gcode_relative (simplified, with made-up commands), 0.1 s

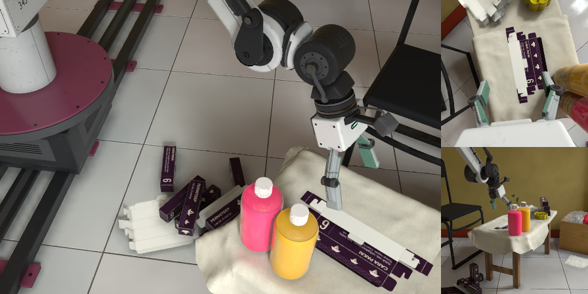R 858 -408 413, 35 -23 -91, -55 -83 0, 110. Camera 699 -933 1028, -11 68 -72, 99 15 -1

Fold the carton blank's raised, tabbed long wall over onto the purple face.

G91 G1 X2.2 Y3.6 Z5.7 A0.0 B0.0 C0.0 S126.0
